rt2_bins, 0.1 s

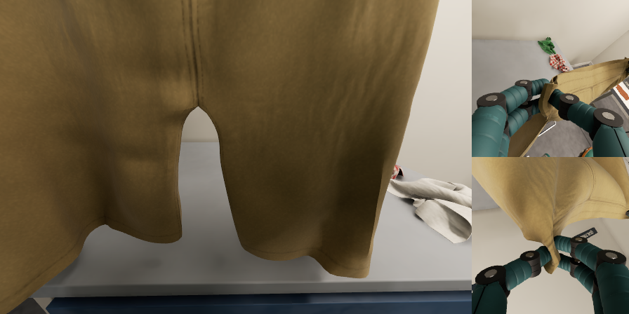R 361 -113 1256, 55 68 -48, -52 73 44, 0, tips 0 -6 142, 12 10 145, -12 10 145. L 366 201 1255, 56 -68 -48, -51 -73 45, 0, tips 0 5 142, 12 -8 145, -12 -8 145. Base. Head 0 23. Camera 195 0 1002, 92 0 -39, 0 -100 0

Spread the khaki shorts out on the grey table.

0 128 128 128 128 128 128 255 128 128 128 128 128 128 128 128 128 128 128 128 128 128 128 255 128 128 128 128 128 128 128 128 128 128 128 128 128 128
